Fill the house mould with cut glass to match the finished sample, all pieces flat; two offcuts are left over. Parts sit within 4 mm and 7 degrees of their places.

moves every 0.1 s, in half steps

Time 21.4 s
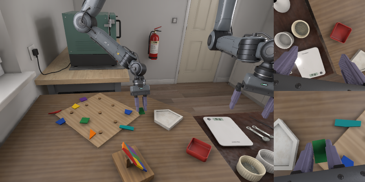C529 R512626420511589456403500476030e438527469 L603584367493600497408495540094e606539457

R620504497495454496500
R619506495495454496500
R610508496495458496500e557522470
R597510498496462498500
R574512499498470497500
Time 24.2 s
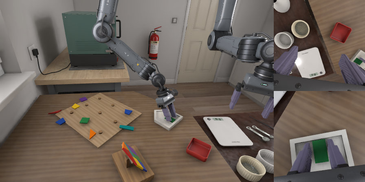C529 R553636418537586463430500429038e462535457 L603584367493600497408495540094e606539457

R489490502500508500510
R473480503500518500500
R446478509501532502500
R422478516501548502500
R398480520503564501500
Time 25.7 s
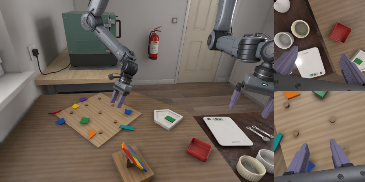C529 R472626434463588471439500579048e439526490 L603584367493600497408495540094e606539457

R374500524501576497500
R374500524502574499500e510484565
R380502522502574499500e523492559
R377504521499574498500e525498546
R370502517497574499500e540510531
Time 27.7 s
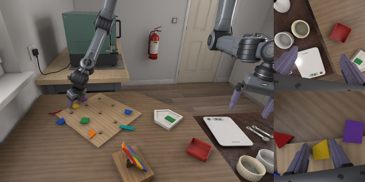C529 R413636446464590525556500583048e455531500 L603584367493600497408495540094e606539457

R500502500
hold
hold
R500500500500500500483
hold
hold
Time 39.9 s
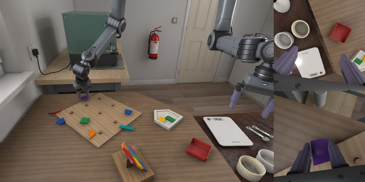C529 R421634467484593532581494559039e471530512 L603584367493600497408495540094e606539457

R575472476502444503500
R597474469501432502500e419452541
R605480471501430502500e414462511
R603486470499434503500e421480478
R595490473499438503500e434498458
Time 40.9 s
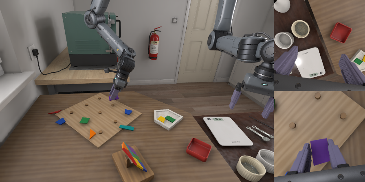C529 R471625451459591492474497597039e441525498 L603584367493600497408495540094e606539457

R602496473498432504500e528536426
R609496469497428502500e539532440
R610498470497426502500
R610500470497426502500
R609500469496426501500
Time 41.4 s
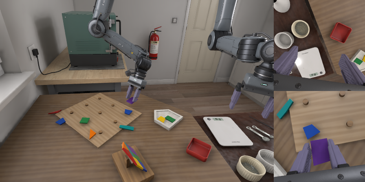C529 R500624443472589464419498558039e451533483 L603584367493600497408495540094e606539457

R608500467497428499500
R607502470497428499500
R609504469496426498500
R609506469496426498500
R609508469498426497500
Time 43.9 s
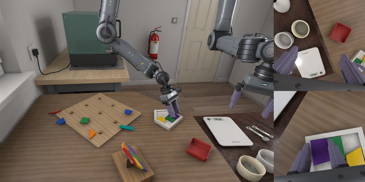C529 R559635425538585464431500428039e465536455 L603584367493600497408495540094e606539457

R500500500498500501510
R500500500498500501509
hold
hold
hold
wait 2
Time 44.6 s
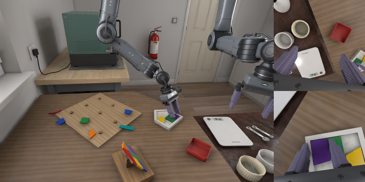C529 R559635425537585463431499428048e466536455 L603584367493600497408495540094e606539457

hold
hold
hold
R491488497503498501486
R481476493504492502500
R456472481505484504500
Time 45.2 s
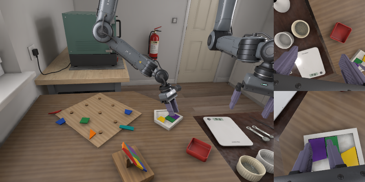C529 R557632424538586466433500426034e462535454 L603584367493600497408495540094e606539457

R435474474508478504500
R409478464511472505500
R396484459512468507500
R386492455513466508500
R385496457511464509500
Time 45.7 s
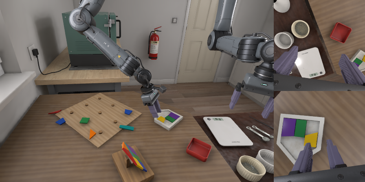C529 R529627413539591486458504409034e442523444 L603584367493600497408495540094e606539457

R385502457511464509500
R387506457511464509500
R397510460509468511500
R410514466507474510500
R440518478506480508500
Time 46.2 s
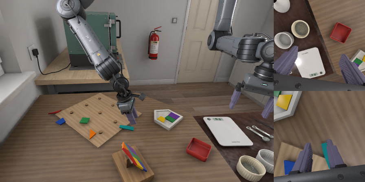C529 R501629403532595504485509402034e435512433 L603584367493600497408495540094e606539457

R465518487503486505500
R486510493
hold
hold
hold
R500512500
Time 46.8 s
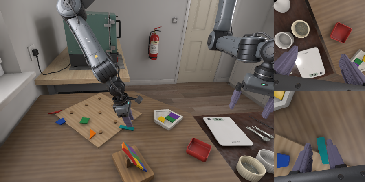C529 R498631402530595507489510401034e436511431 L603584367493600497408495540094e606539457

R500524500
R503528501
R502526499499500503500
R500520500
R500512500
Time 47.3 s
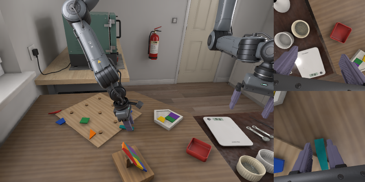C529 R498637402529595506489510401034e441515430 L603584367493600497408495540094e606539457

hold
hold
hold
R499500498500500500483
hold
R502500499
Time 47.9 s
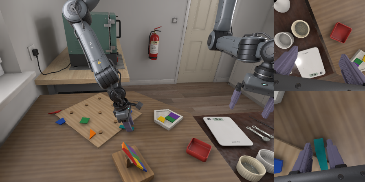C529 R498638402529595506489510401034e441515430 L603584367493600497408495540094e606539457

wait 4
R500500500500500500495
hold
hold
R500490500500504500500
R501482502499510498500
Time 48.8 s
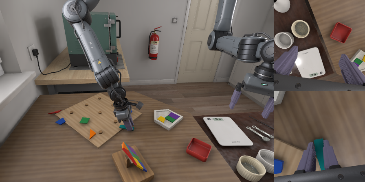C529 R498637402529595506488510401021e441515431 L603584367493600497408495540094e606539457

R509476506499524498500
R522476514498540497500
R538476521496556498500
R547476527495566496500
R553478529493572497500
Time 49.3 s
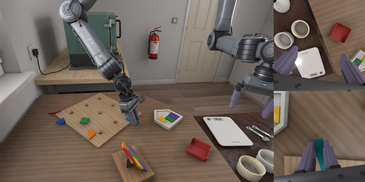C529 R506631406531595490448508415021e433516442 L603584367493600497408495540094e606539457

R553484529494574499500
R558490529493574497500
R558492529493572500500
R555494533494572502500
R557498532494572502500
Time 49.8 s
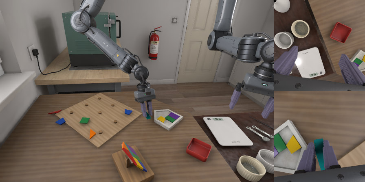C529 R519627413518593469408505462021e440526456 L603584367493600497408495540094e606539457

R556500530492572503500
R558502529493572504500
R558504529494572506500
R556506530494572506500
R554508527494566506500
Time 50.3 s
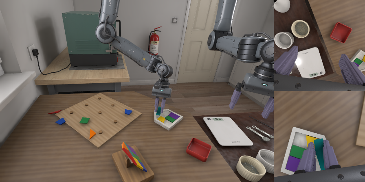C529 R536628423487592462407502537021e468537460 L603584367493600497408495540094e606539457

R546510522496558505500e617512514
R534510516498546504500
R521514510499532503500
R509516503499518503500
R504514502
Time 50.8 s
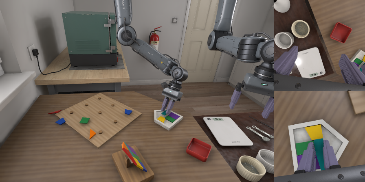C529 R544632427470590469428500570021e490539464 L603584367493600497408495540094e606539457

R501508502
hold
R499500498
hold
hold
hold
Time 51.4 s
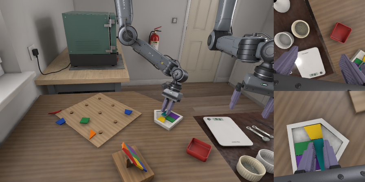C529 R544633427470590469428500570021e491539464 L603584367493600497408495540094e606539457

R500504500498500501500
R503506501495500503500
R503508501
R502508499
R498506501
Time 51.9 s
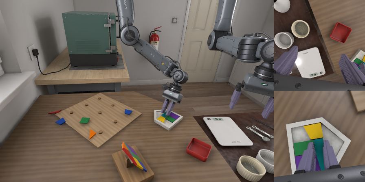C529 R544635427468589467428501570021e493538464 L603584367493600497408495540094e606539457

R500504500
R500502500
hold
hold
R500500500500500500510
R500500500500500500509
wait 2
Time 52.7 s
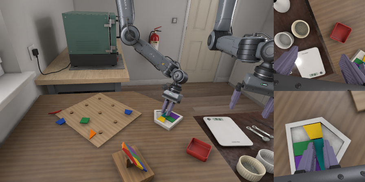C529 R544635427469589467428501570021e494538464 L603584367493600497408495540094e606539457

hold
hold
hold
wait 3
R489490498502500499518
R473480496
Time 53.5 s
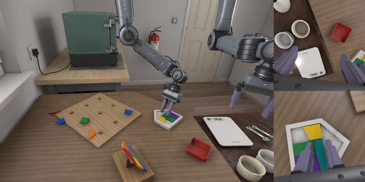C529 R543633427469589467428501570030e492538464 L603584367493600497408495540094e606539457

R447478492503502498500
R424480490507502496500
R397484487508502494500
R381486483509502492500
R374490483509504492500
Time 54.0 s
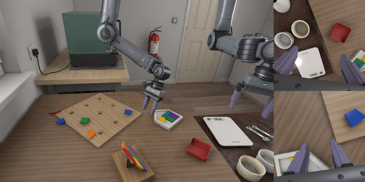C529 R517628423474593474430500571048e465537467 L603584367493600497408495540094e606539457

R374492483510504493500e408476575
R378494483510502493500
R375496482509502492500
R373498479509504492500
R371498480510504493500e493482572
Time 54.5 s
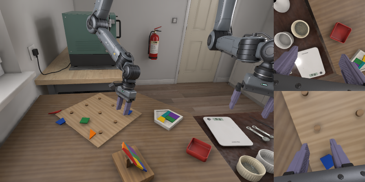C529 R482627418480597484432498573048e447530489 L603584367493600497408495540094e606539457

R371500480510504493500e510490558
R372500481510504493500e517498537
R371500480509504492500e520506513
R371502483509504492500e518510491
R372504484510504493500e509512470
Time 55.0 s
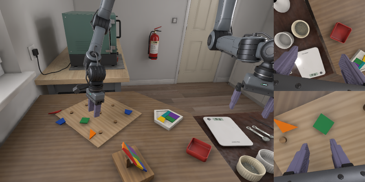C529 R447628414487599494434496575048e451530496 L603584367493600497408495540094e606539457

R372504481510502493500e496510450
R374506480509502492500e481506436
R377506481510504493500e467498426
R389508485508504494500e462490424
R405510487507502496500e462484429
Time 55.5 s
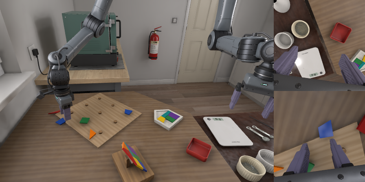C529 R414630409494600503436494577048e445531479 L603584367493600497408495540094e606539457

R432512492505502497500e468486442
R458510494503502498500e480490458
R482508498502500499500
hold
hold
hold
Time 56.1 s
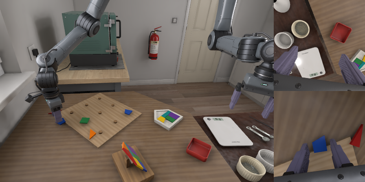C529 R406632408496600505436494577048e440528469 L603584367493600497408495540094e606539457

R500512500
R500522500
R502526499
R500524500
R500518500
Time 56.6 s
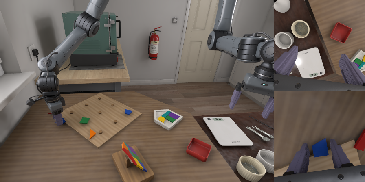C529 R406637408496600505436493577048e440528466 L603584367493600497408495540094e606539457

R500512500
hold
hold
hold
R500500500500500500483
hold
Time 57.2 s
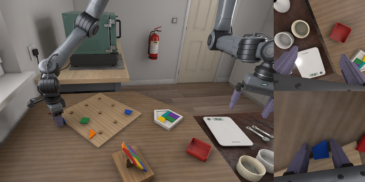C529 R406639408496600505436493577048e441528464 L603584367493600497408495540094e606539457

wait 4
R500500500500500500495
hold
hold
hold
Re487492494
Re477486491
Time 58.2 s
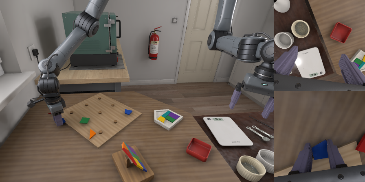C529 R406639408496600505436493577035e439527464 L603584367493600497408495540094e606539457

Re479486490
R501498502e480488492
R503490501e483490504
R509478499500504500500e488496518
R533472502498512501500
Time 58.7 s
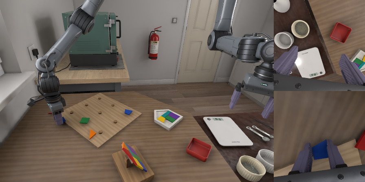C529 R407636408495600505437493578035e435524465 L603584367493600497408495540094e606539457

R558470505497520502500
R591470507497528502500
R613470504495534503500
R626478505494538506500e564530561
R629484506497538507500e570528552
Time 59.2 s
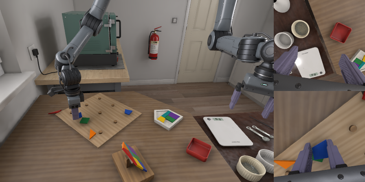C529 R432628409492600502461495592035e444530482 L603584367493600497408495540094e606539457

R629486506497538507500e565524541
R628490504497538507500
R629494506497538507500
R629494506497538507500
R627496507497538507500
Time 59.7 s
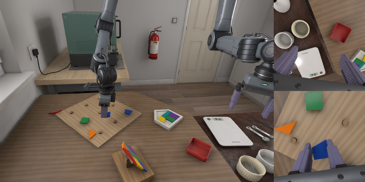C529 R468625411487599504497496600035e458535489 L603584367493600497408495540094e606539457

R626498505497536507500
R626498505500536507500
R627500507500538507500
R629504506500538507500
R629506506502536506500
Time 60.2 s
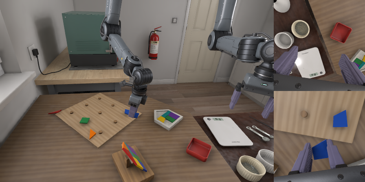C529 R503625413481598508534498594035e468538479 L603584367493600497408495540094e606539457

R628506504502536506500
R626508505502538506500
R617512506502536506500
R604514505503530505500
R579518503503524505500
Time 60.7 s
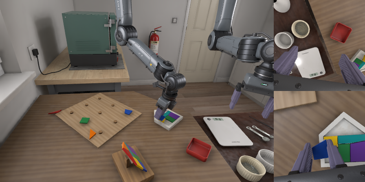C529 R534628414480597516561500579035e491539465 L603584367493600497408495540094e606539457

R554522502502518503500
R527520501500510500500
R508516502
R498510501500500500500
hold
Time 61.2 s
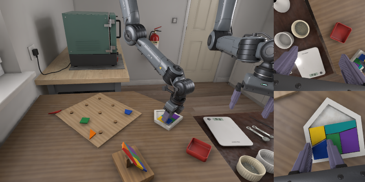C529 R544633415480596520570500572035e500537460 L603584367493600497408495540094e606539457

hold
hold
R500500500
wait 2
R499504498e491500489
R499508498
R499508498
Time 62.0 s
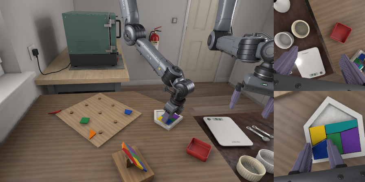C529 R544634414479596519569500572035e499537459 L603584367493600497408495540094e606539457

R502508503
R501506502
R499504498
hold
R500500500498500501500
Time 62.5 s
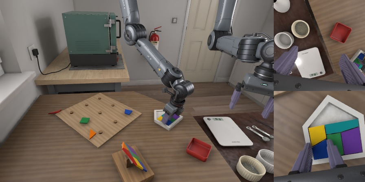C529 R544635414480596520570500572035e500536458 L603584367493600497408495540094e606539457

hold
hold
R500496500
R500490500
R500488500
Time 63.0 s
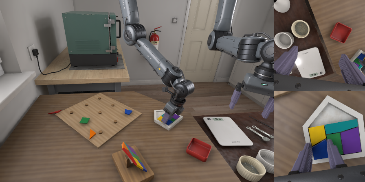C529 R544634414479596519570501572035e499537459 L603584367493600497408495540094e606539457

R500490500
R500494500
hold
hold
R498502501496500493500
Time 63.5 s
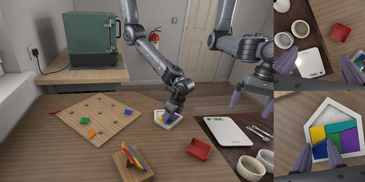C529 R544633414479596519570501572035e498537459 L603584367493600497408495540094e606539457

R499504503491500487500
R498506504491500487500
R498506501492500491500
R502508499494498494500
R500510500
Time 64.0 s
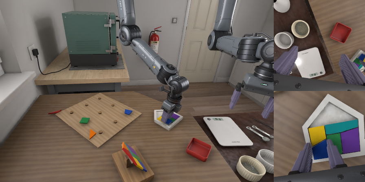C529 R544635415488599512569500572035e493538465 L603584367493600497408495540094e606539457

R500508500
R500504500
hold
hold
R500496500
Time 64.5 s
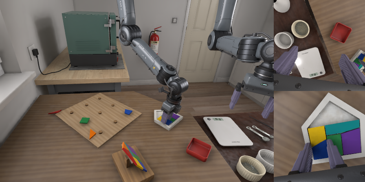C529 R544636415488599512569499572035e494538465 L603584367493600497408495540094e606539457

R500490500
R500488500
R500490500
R500494500
hold
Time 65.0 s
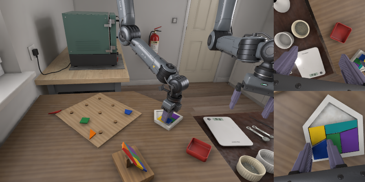C529 R544633415488599512569499572035e493539465 L603584367493600497408495540094e606539457

hold
R500504500503502501500
R500508500
R502508499
R500508500
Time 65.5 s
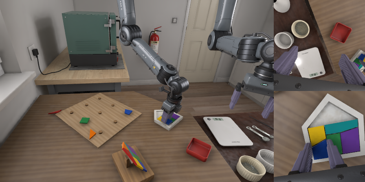C529 R544635415488598513570499572035e494538465 L603584367493600497408495540094e606539457

R500508500
hold
R500502500
hold
R500500500
hold
R500500500500500500510
R500500500500500500509
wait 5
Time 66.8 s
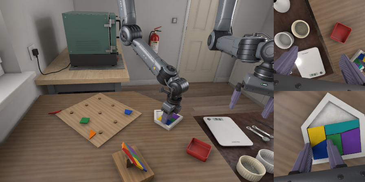C529 R544636415488598513570499572035e494538464 L603584367493600497408495540094e606539457

hold
hold
hold
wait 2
R488490501500496500460
R473480503501492502460
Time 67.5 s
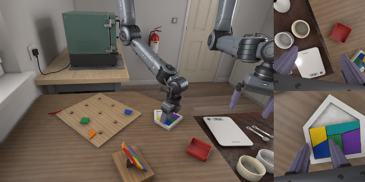C529 R542634415488598513568499573044e493538465 L603584367493600497408495540094e606539457

R445480508502488503460
R422482509502482503500
R394484510503474505472
R378486511504470507500
R372490513504470507500
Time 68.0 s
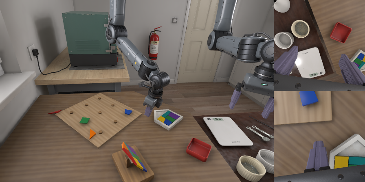C529 R516629418481597512550499586000e475539473 L603584367493600497408495540094e606539457

R372492513504470507500
R370494514503468508500
R372496513503468508500
R372498513503470508500
R372498513503470508500
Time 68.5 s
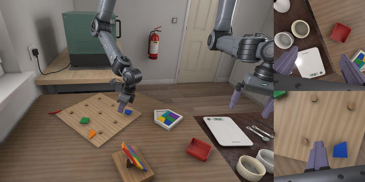C529 R480628421471595507522499597000e453534482 L603584367493600497408495540094e606539457

R372498513500470507500
R373500515500470507500
R373502515500470507500
R374502512500470507500
R374502512500470507500e428442500
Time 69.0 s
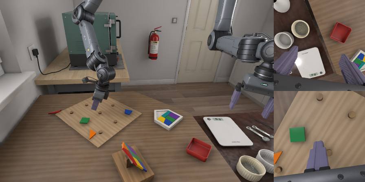C529 R448628425464593499496500600000e430521485 L603584367493600497408495540094e606539457

R374502512500470507500e434440498
R375504514498470508500e439440495
R375504514497470507500
R375506514497470507500
R376508513497470507500
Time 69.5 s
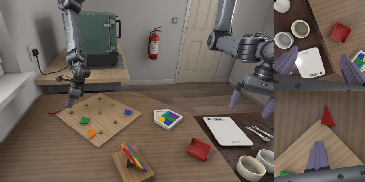C529 R412630429460591486467500595000e415505484 L603584367493600497408495540094e606540457

R388508512497474507500
R406510510496478505500
R433512508498482504500
R460512505499488503500
R484508501
